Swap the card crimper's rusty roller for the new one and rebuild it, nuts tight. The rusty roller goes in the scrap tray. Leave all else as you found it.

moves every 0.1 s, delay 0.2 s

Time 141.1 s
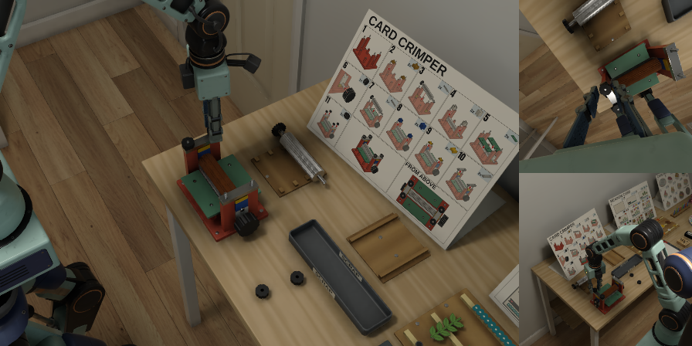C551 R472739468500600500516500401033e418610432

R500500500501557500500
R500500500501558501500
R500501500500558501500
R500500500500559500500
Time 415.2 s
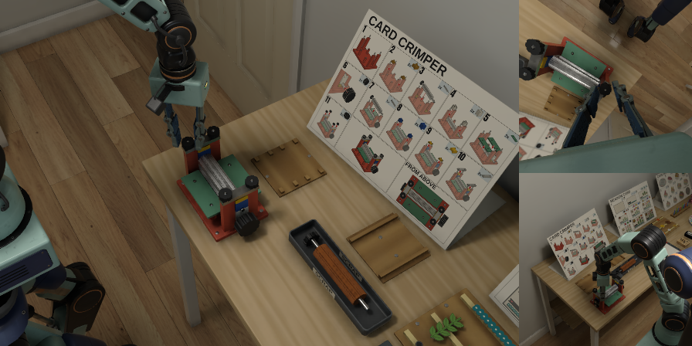C551 R460740460500600500401500516033e404606436

R500500500499441500500
R500499500499441500500
R500499500500441500500
R500500499500442500500
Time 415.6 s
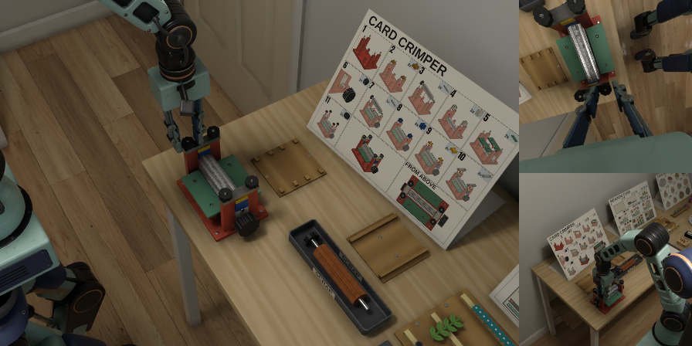C551 R460740460500600500419500441033e407605432

R500500500500442499500
R500500500500442499500
R500500500499442500500
R500500500499442500500
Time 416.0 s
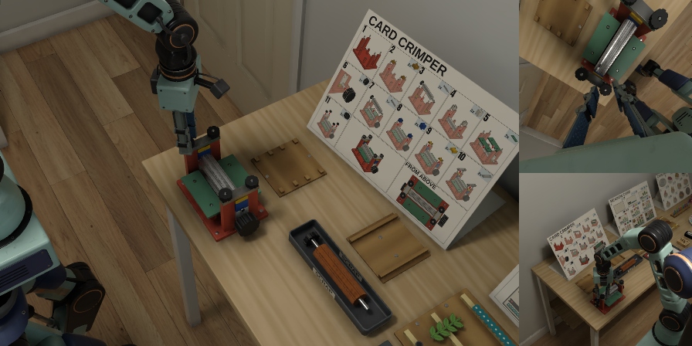C551 R460740461500600500496500400033e410605427

R500500500500441500500
R500500500500443500500
R500501500499442500500
R500501500499441499500
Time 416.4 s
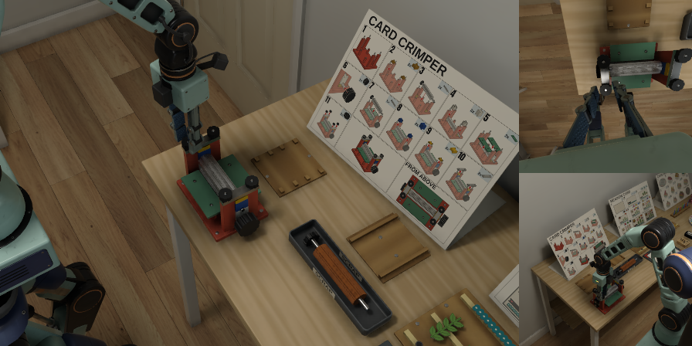C551 R460739460500600500576500435033e412605424

R500500500500441500500
R500499500500442500500
R501500500500441500500
R500500499500441500500
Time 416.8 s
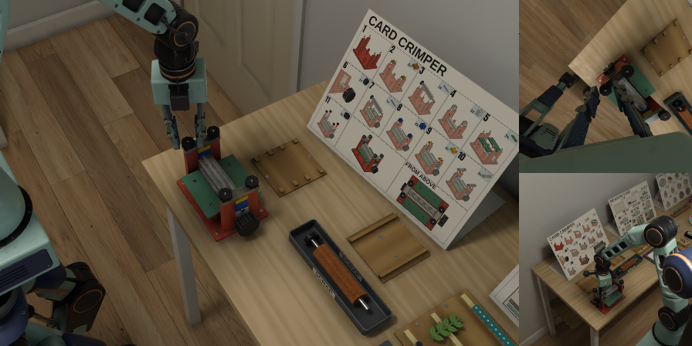C551 R460740461500600500598500518033e415605420

R500500500500441499500
R500500500499442499500
R500501500499442500500
R500501500500441500500
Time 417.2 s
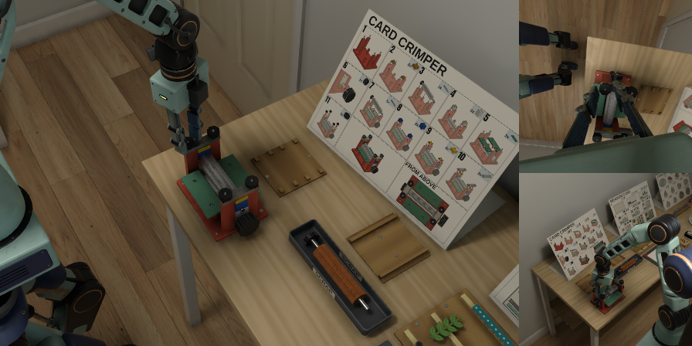C551 R460740461500600500547500588033e418606416

R500500500500445500467
R500500500500466500500
R500500500500488500500
hold
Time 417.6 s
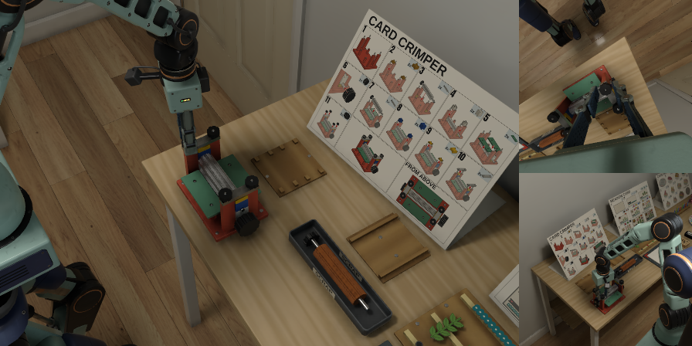C551 R460740461500600500463500593032e422607411

hold
hold
R500500500500504500500
R500500500500525500500
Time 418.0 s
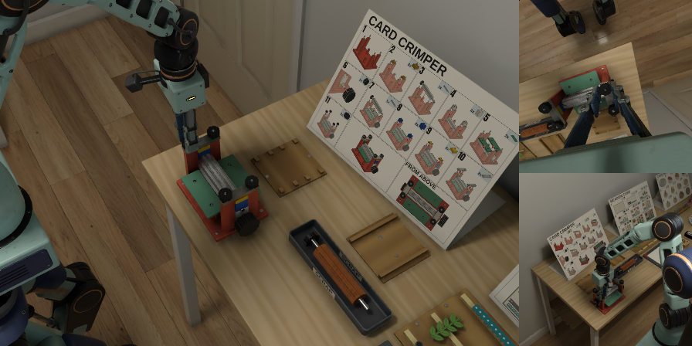C551 R460740461500600500454500589024e423607410

R500500500500547500500
R500500500500557500500
R500500500501558500500
R500500500501559500500
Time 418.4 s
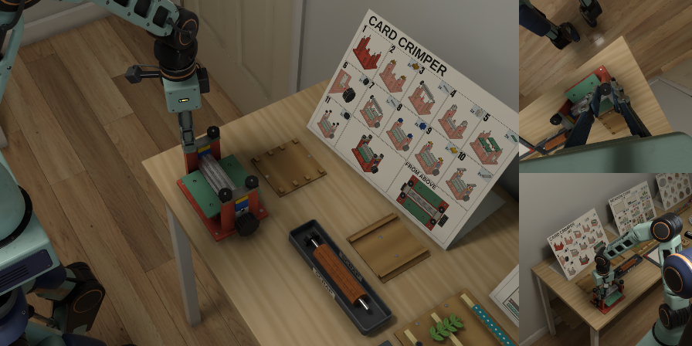C551 R460740461500600500489500599024e421606413

R500500500501558500500
R500500500501559500500
R500500501501558500500
R500500501501559500500
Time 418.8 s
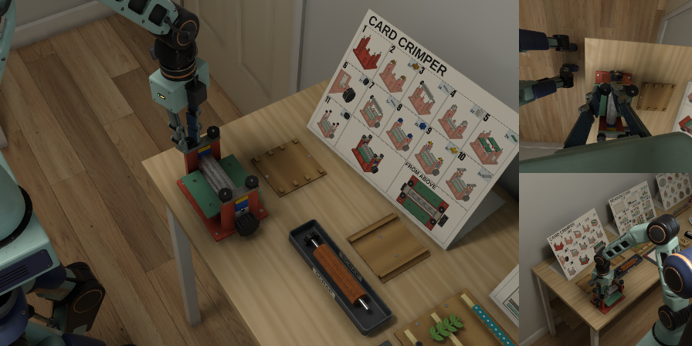C551 R460740460500600499571501570024e418605418

R500500501501558500500
R500500501501558500500
R500500501501559500500
R501500501501559500500
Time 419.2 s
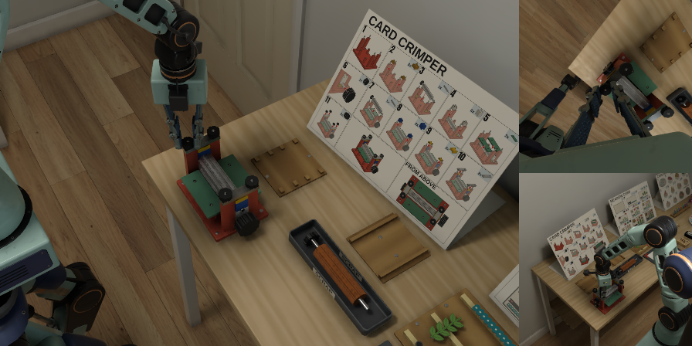C551 R460740460500600500599500489024e415605422

R501500501501559500500
R501500501501558500500
R501500501501558500500
R501500501501559500500
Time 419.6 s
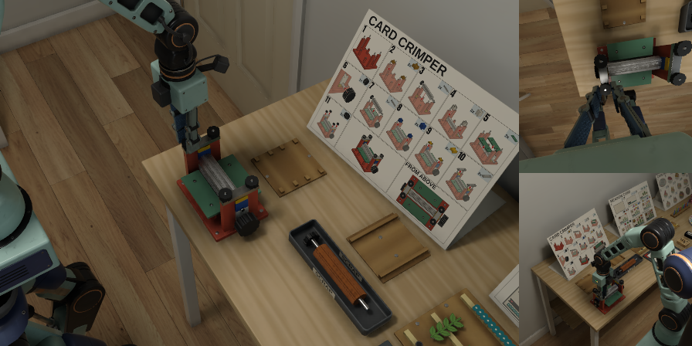C551 R460740460500600499553499415024e412605426

R501500500502558500500
R501500500502558500500
R501500500501559500500
R500500500501558500500
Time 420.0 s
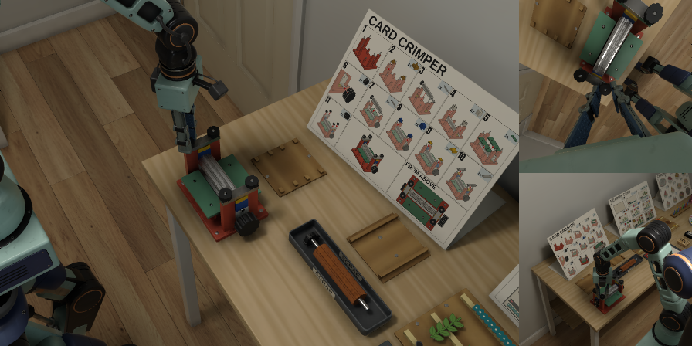C551 R460740460499600499467499405024e409605429

R500500500501558500500
R500500500500558500500
R500500500500554500500
R500500500500533500500
